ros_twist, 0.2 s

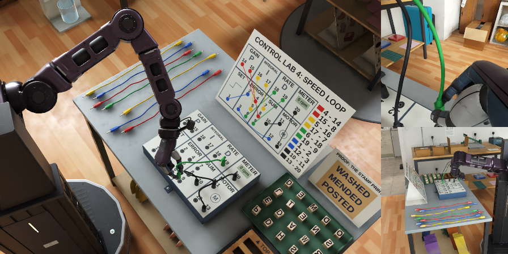R -216 -459 107, -56 -26 -78, -42 91 0, 2, tips 13 29 104, 13 48 105, 5 38 53, -9 36 47, -18 35 43. Base. Camera -690 -292 1170, 49 -21 -85, -39 -92 1

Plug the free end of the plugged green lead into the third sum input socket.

twist: {linear: {x: -0.006, y: -0.003, z: -0.012}, angular: {x: 0.00, y: 0.00, z: 0.00}}
gripper: {position: 0.000}
thumb: {thumb_x: 0.000, thumb_y: 0.000, thumb_z: 0.000}
index: {index_x: 0.000, index_y: 0.000, index_z: 0.000}
middle: {middle_x: 0.000, middle_y: 0.000, middle_z: 0.000}
ring: {ring_x: 0.000, ring_y: 0.000, ring_z: 0.000}
little: {little_x: 0.000, little_y: 0.000, little_z: 0.000}
cmd_vel: {linear: {x: 0.000, y: 0.000}, angular: {z: 0.00}}
